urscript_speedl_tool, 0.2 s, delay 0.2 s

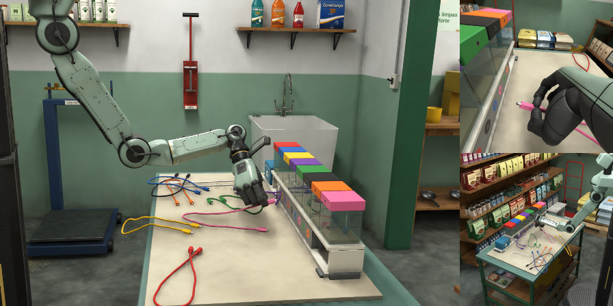R 123 515 1377, 47 88 -8, -21 2 -98, 0, tips 23 46 129, 28 64 131, 8 54 75, -14 52 67. Base. Camera 595, 0 24 97, 100 -2 0

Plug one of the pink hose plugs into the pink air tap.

speedl(in_tool([0.126, 0.101, 0.015, 0.84, -0.28, -0.53]), a=5)
rq_move(255)
set_thumb([0.006, 0.029, -0.016])
set_index([0.008, -0.025, -0.018])
set_middle([0.000, 0.000, 0.000])
set_ring([0.000, -0.005, 0.000])
set_base([0.000, 0.000, 0.00])
